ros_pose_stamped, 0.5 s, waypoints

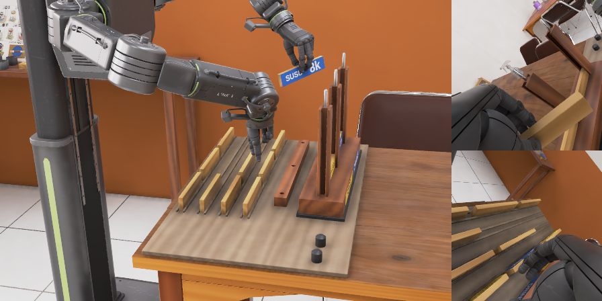R 471 -110 895, 8 0 -100, -34 94 -3, 30, tips 12 17 104, 20 60 105, 6 61 105, -8 34 55, -18 32 50. L 533 118 1049, 21 0 -98, -80 58 -17, 6, tips 12 -28 104, 20 -46 106, 5 -47 105, -8 -35 47, -19 -35 43. Base. Camera 828 -1475 1479, -28 88 -38, 96 29 -3
right_pose: {position: {x: 0.4711, y: -0.1104, z: 0.8953}, orientation: {x: -0.175, y: 0.984, z: -0.006, w: 0.040}}
right_gripper: {position: 0.0304}
right_thumb: {thumb_x: 0.0121, thumb_y: 0.0174, thumb_z: 0.1043}
right_index: {index_x: 0.0196, index_y: 0.0603, index_z: 0.1055}
right_middle: {middle_x: 0.0056, middle_y: 0.0606, middle_z: 0.1054}
right_ring: {ring_x: -0.0081, ring_y: 0.0336, ring_z: 0.0554}
right_little: {little_x: -0.0179, little_y: 0.0323, little_z: 0.0500}
left_pose: {position: {x: 0.5335, y: 0.1175, z: 1.0486}, orientation: {x: -0.457, y: 0.883, z: -0.047, w: 0.094}}
left_gripper: {position: 0.0060}
left_thumb: {thumb_x: 0.0118, thumb_y: -0.0282, thumb_z: 0.1042}
left_index: {index_x: 0.0199, index_y: -0.0463, index_z: 0.1056}
left_middle: {middle_x: 0.0050, middle_y: -0.0472, middle_z: 0.1052}
left_ring: {ring_x: -0.0083, ring_y: -0.0354, ring_z: 0.0467}
left_little: {little_x: -0.0187, little_y: -0.0353, little_z: 0.0425}
base: {forward: 0.0000, left: 0.0000, turn_left: 0.000}

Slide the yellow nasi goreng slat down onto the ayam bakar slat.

right_pose: {position: {x: 0.4611, y: -0.1288, z: 0.8679}, orientation: {x: -0.478, y: 0.877, z: -0.021, w: 0.044}}
right_gripper: {position: 0.0309}
right_thumb: {thumb_x: 0.0122, thumb_y: 0.0171, thumb_z: 0.1046}
right_index: {index_x: 0.0195, index_y: 0.0603, index_z: 0.1055}
right_middle: {middle_x: 0.0055, middle_y: 0.0606, middle_z: 0.1054}
right_little: {little_x: -0.0173, little_y: 0.0322, little_z: 0.0495}
left_pose: {position: {x: 0.6213, y: 0.1029, z: 1.0709}, orientation: {x: -0.699, y: 0.703, z: -0.094, w: 0.096}}
left_gripper: {position: 0.0000}
left_thumb: {thumb_x: 0.0142, thumb_y: -0.0445, thumb_z: 0.0983}
left_index: {index_x: 0.0182, index_y: -0.0377, index_z: 0.1025}
left_middle: {middle_x: 0.0046, middle_y: -0.0399, middle_z: 0.1015}
left_ring: {ring_x: -0.0083, ring_y: -0.0360, ring_z: 0.0466}
left_little: {little_x: -0.0185, little_y: -0.0353, little_z: 0.0425}
